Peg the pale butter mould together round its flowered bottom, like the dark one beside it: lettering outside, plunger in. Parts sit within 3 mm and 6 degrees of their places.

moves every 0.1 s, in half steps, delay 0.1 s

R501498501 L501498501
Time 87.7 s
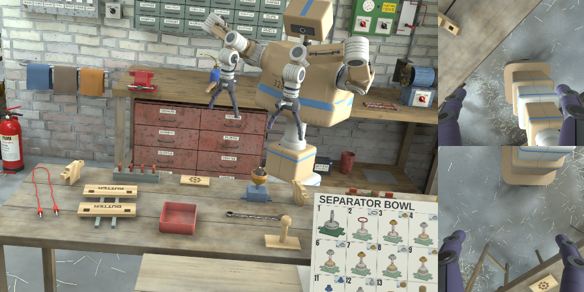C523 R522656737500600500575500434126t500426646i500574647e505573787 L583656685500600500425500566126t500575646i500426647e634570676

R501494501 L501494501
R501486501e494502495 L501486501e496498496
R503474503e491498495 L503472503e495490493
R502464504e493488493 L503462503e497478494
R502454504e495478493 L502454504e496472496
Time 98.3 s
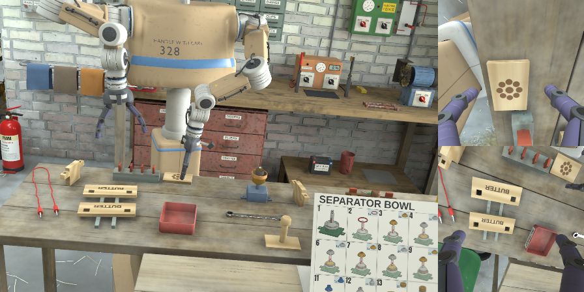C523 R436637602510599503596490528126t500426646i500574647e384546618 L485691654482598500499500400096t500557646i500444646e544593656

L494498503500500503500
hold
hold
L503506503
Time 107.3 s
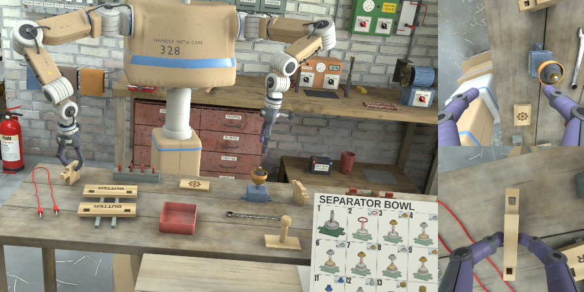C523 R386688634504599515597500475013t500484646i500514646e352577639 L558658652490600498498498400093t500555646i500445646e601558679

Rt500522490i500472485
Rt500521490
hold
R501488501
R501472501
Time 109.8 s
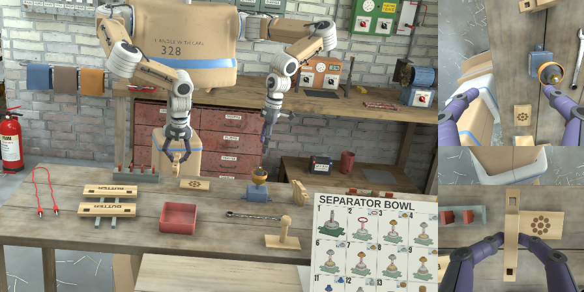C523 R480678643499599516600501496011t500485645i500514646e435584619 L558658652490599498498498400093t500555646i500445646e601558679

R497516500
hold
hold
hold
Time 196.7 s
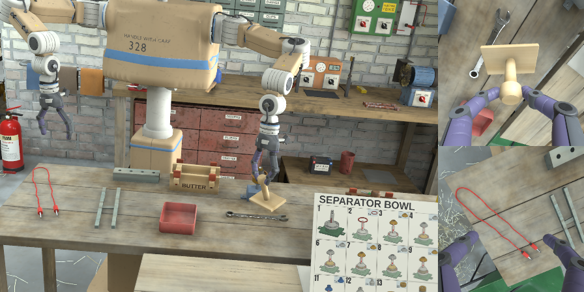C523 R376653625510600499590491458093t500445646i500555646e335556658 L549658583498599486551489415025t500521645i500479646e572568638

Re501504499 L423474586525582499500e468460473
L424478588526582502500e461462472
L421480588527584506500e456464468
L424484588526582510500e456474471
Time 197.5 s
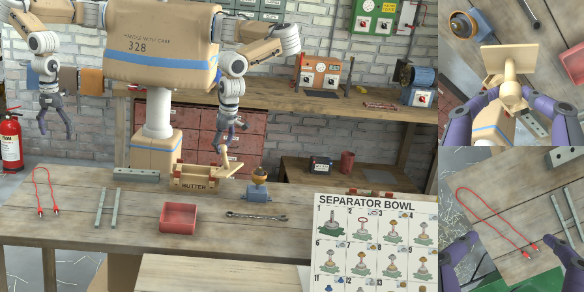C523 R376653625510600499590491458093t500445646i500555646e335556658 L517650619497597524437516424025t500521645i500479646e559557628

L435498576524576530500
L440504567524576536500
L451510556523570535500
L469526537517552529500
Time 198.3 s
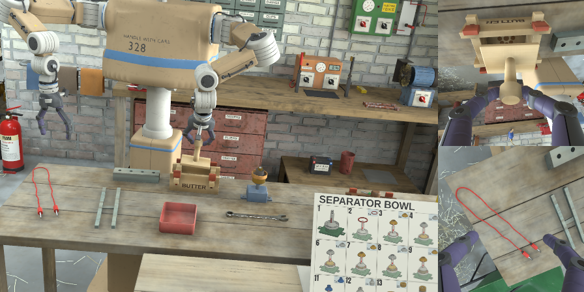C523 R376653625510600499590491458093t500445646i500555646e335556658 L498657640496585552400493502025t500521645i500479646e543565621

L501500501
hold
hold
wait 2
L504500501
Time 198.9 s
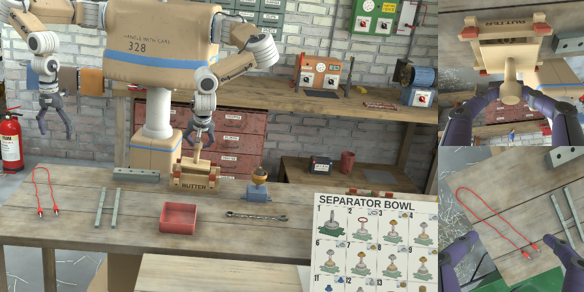C523 R376653625510600499590491458093t500445646i500555646e335556658 L498659640496585552400493503025t500521645i500479646e542566621

hold
L501498501
hold
hold
L500498503501500501500
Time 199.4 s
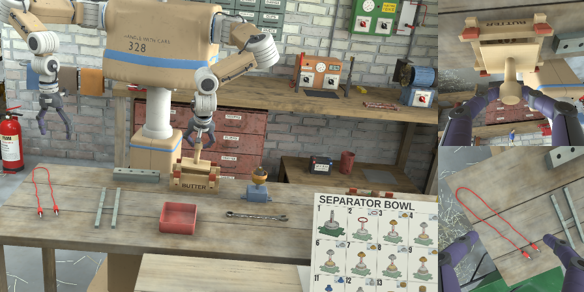C523 R376653625510600499590491458093t500445646i500555646e335556658 L498659640496585552400493502025t500521645i500479646e543566621

L502502504
L503506506501500501500
L504508504501500501500
L503510503
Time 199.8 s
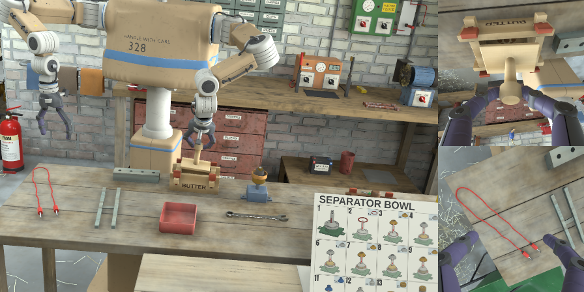C523 R376653625510600499590491458093t500445646i500555646e335556658 L499660641495585553400493502025t500521645i500479646e543567621

L500508503
L501506501
L504504498
L504502498
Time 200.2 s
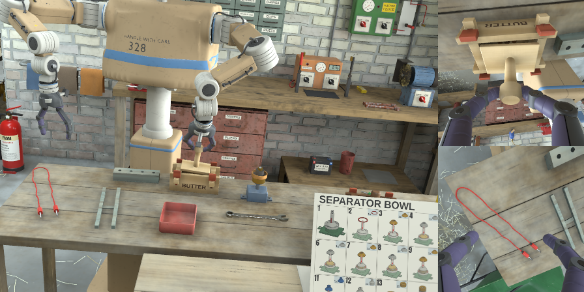C523 R376653625510600499590491458093t500445646i500555646e335556658 L499662640495584553400492502025t500521645i500479646e542569621

L504502498
L501504501499500499500
L499506504
L497506509496500499500
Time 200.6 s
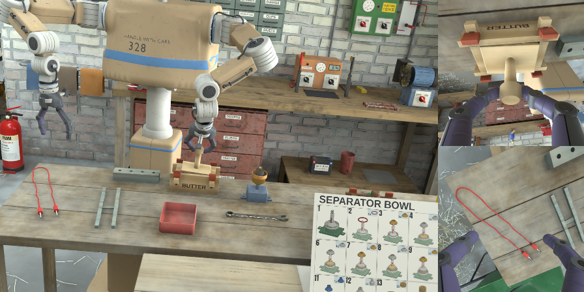C523 R376653625510600499590491458093t500445646i500555646e335556658 L499664640495585553400493502025t500521645i500479646e542570621

L497506509494500497500
L496506507493500496500
L496506507493500496500
L497508509494500497500
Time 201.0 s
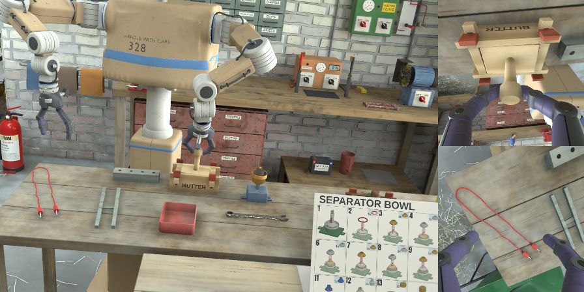C523 R376653625510600499590491458093t500445646i500555646e335556658 L499666641497587549400495503025t500521645i500479646e541570621

L499508507494500497500
L499508507496500496500
L497506509496500496500
L497506509494500497500
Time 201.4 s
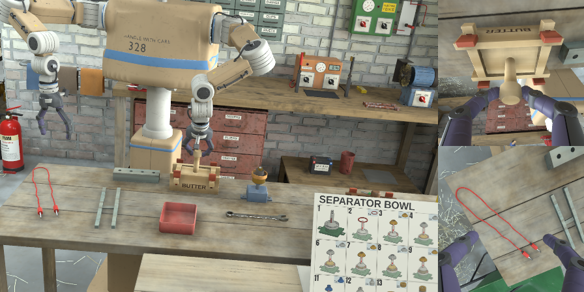C523 R376653625510600499590491458093t500445646i500555646e335556658 L498668642499589546400498503025t500521645i500479646e540571621

L499508504
L501508501
L501508501
L500510503
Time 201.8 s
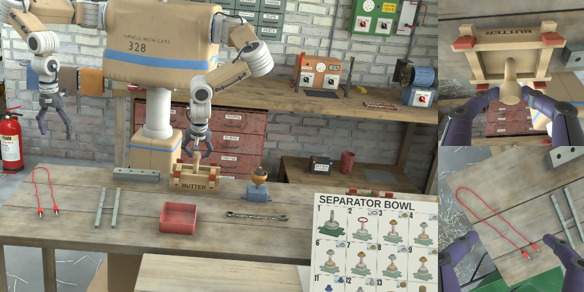C523 R376653625510600499590491458093t500445646i500555646e335556658 L498670642500590544400499503025t500521645i500479646e539573621

L500510503
L501508501
L501508501
L500508503
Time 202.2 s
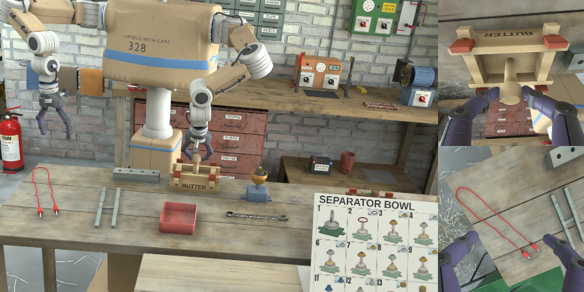C523 R376653625510600499590491458093t500445646i500555646e335556658 L498673642500590545400499503025t500521645i500479646e538575621

L500508503
L500510503
L503510503
L503508503
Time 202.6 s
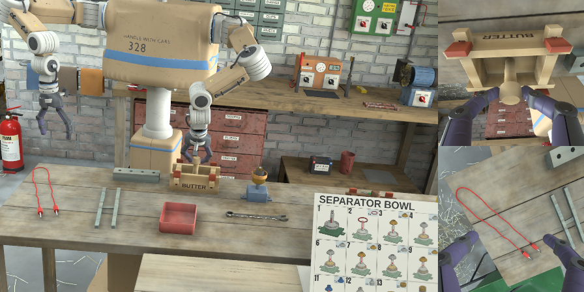C523 R376653625510600499590491458093t500445646i500555646e335556658 L497675642500590545400499503025t500521645i500479646e537576621

L501508501
L500508503
L500506503
hold
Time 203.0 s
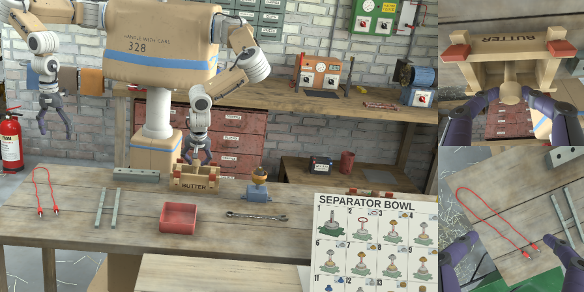C523 R376653625510600499590491458093t500445646i500555646e335556658 L498678643500590545400499503025t500521645i500479646e537578621

hold
L501496501t500479492i500531486
L501494501t500491497i500514495
Lt500501500i500499500
L500492503t500503500i500497500
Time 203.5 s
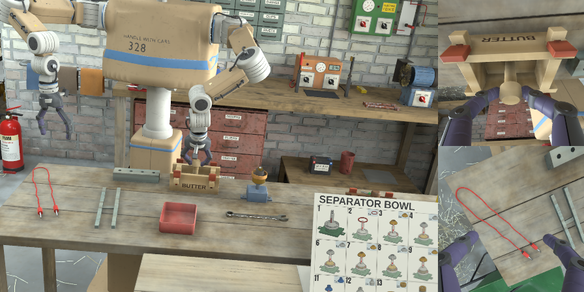C523 R376653625510600499590491458093t500445646i500555646e335556658 L498678642500590544400499503025t500521646i500479646e537578621

L500478503t500504500i500496500
L502460504t500514500i500487500
L502430518
L500404538t500509500i500491500
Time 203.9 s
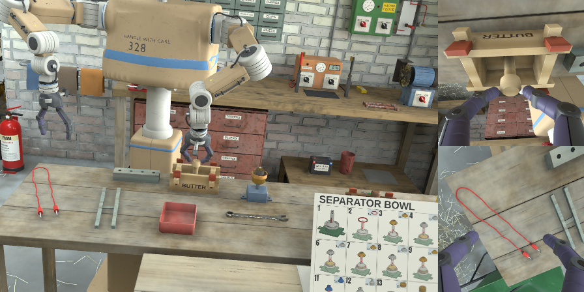C523 R376653625510600499590491458093t500445646i500555646e335556658 L498673643500590544400499503037t500527646i500474647e538575621

L502408554501500499500
L502430557
L502456542
L502478524
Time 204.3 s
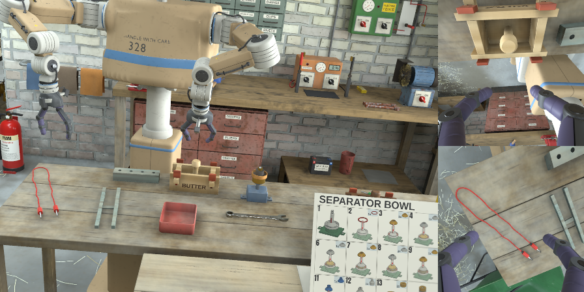C523 R376653625510600499590491458093t500445646i500555646e335556658 L497656652500590544400499503054t500536646i500465647e544566622

L502490510
hold
hold
hold
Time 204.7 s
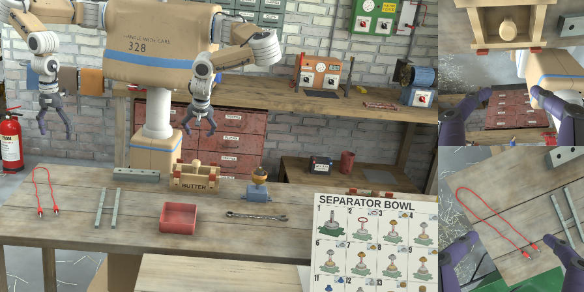C523 R376653625510600499590491458093t500445646i500555646e335556658 L498653655500590544400499503054t500536646i500465647e545564622

hold
L500498503
hold
hold
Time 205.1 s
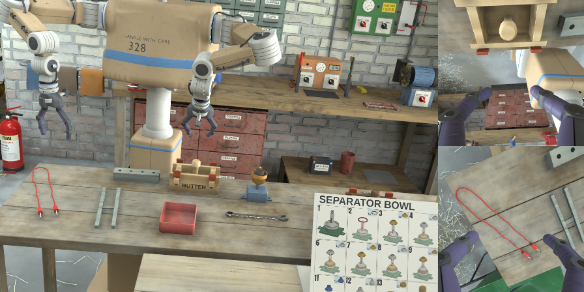C523 R376653625510600499590491458093t500445646i500555646e335556658 L498653655500589545400499503054t500536646i500465647e545564622

hold
hold
hold
hold
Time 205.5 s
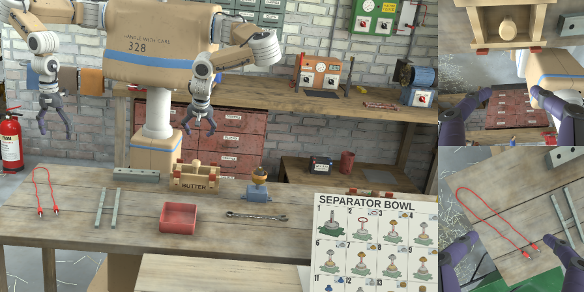C523 R376653625510600499590491458093t500445646i500555646e335556658 L498653655500589545400499503054t500536646i500465647e545564622

done
